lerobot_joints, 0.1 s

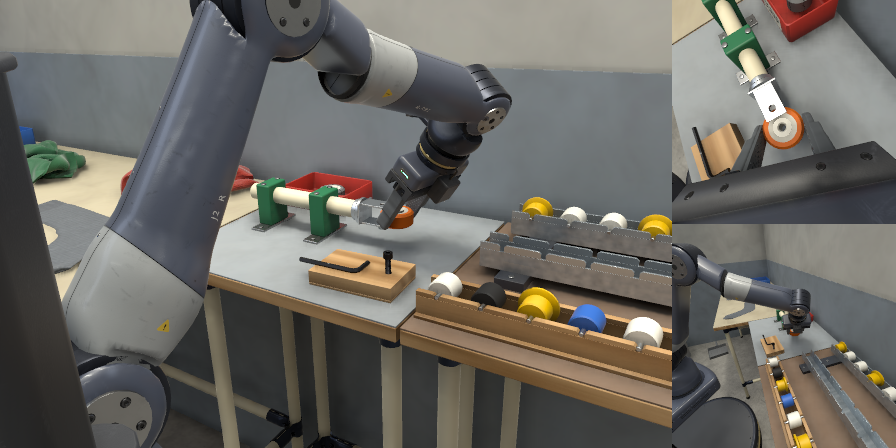R joints 58 40 68 36 77 79, 439 -372 58, 47 32 -82, 55 -83 -1, 50. Torso joints 320. Base. Camera -385 -153 384, 92 -14 -37, -16 -99 -5
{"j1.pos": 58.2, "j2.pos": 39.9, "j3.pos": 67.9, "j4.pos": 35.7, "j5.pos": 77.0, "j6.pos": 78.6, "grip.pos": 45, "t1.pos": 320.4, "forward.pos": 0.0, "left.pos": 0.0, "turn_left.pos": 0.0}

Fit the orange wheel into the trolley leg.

{"j1.pos": 57.6, "j2.pos": 39.8, "j3.pos": 68.1, "j4.pos": 35.8, "j5.pos": 76.6, "j6.pos": 79.0, "grip.pos": 36, "t1.pos": 320.4, "forward.pos": 0.0, "left.pos": 0.0, "turn_left.pos": 0.0}
